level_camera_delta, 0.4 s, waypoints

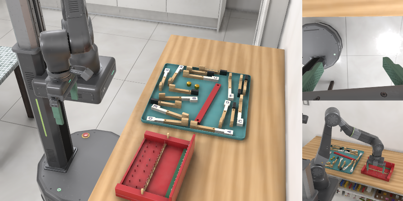R -263 706 835, 0 100 0, -20 0 -98, 110. Base. Camera 965, 0 63 78, 100 1 0

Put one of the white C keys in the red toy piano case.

R559500531500485500460
